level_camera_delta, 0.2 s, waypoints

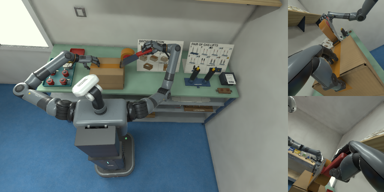R 70 841 863, -84 53 -13, -54 -84 6, 16, tips 17 28 123, 25 59 125, 6 61 125, -13 50 119. L -328 1012 837, 37 92 10, -90 38 -23, 64, tips 16 -6 124, 27 -86 125, 6 -87 124, -16 -86 121. Base. Camera 2044, 7 86 50, 100 -8 0

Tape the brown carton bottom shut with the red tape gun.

R515514502498501518485t505532487i498475488m500489495r500499500 L502506500499500501497t502497500i500500500m500501501r500500500 B500500500
